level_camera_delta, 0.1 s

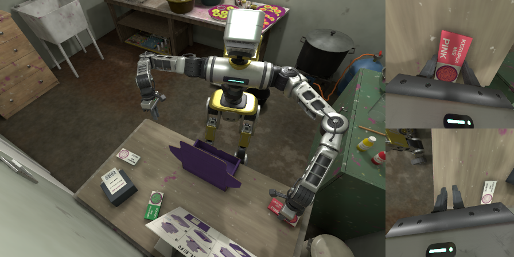R -229 788 676, 10 98 -17, -26 -14 -96, 14. L 356 935 231, 0 100 0, 65 0 76, 56. Base. Camera 969, -4 80 60, 100 5 0

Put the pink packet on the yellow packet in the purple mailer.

R500500500500500500500 L499472501500500500499 B500500500
